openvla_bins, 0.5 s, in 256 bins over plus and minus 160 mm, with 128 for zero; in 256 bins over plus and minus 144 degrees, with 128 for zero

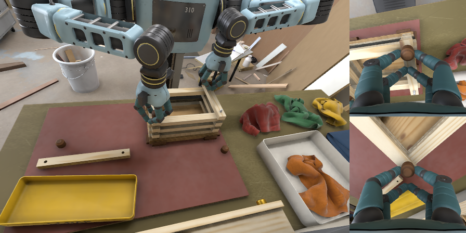R -68 0 502, -12 64 76, 85 46 -25, 20, tips 19 -18 131, 19 18 131, -19 6 127, -19 -5 127. L 136 -122 638, -12 64 76, 99 5 12, 20, tips 18 17 131, 19 -18 131, -19 -5 127, -19 6 127. Base. Camera 551, 12 -64 -76

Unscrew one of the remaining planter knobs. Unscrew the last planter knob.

128 128 128 128 129 129 67 128 109 134 128 151 137 128 143 134 128 113 134 128 128 128 128 129 129 67 128 146 133 128 105 136 128 114 134 128 142 134 128 128 128
